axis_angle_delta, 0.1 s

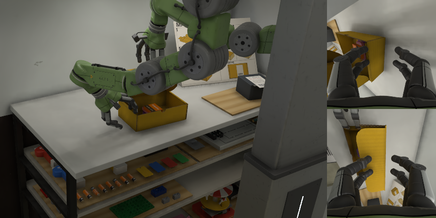R 555 63 221, 27 0 -96, 96 1 27, 44, tips 19 -29 146, 18 30 146, -18 30 146, -18 -30 146. L 493 189 56, 1 -64 -77, 1 77 -64, 60, tips 19 37 146, 18 -38 146, -18 -38 147, -18 38 146. Base. Camera -754 900 826, 73 -51 -45, -54 -84 8

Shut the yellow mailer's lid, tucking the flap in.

right position: -2.2 0.0 -3.1; rotation: 0.04 -1.00 0.06 0.1; gripper: 4.4; thumb: 0.0 -0.1 0.0; index: 0.0 0.0 0.0; middle: 0.0 0.0 0.0; ring: 0.0 0.0 0.1
left position: -0.4 -0.1 -0.9; rotation: 0.89 0.45 -0.06 1.6; gripper: 4.5; thumb: 0.0 0.0 0.0; index: 0.0 1.5 -0.2; middle: 0.0 1.2 0.0; ring: 0.0 0.0 0.0
base: 0.0 0.0 0.0
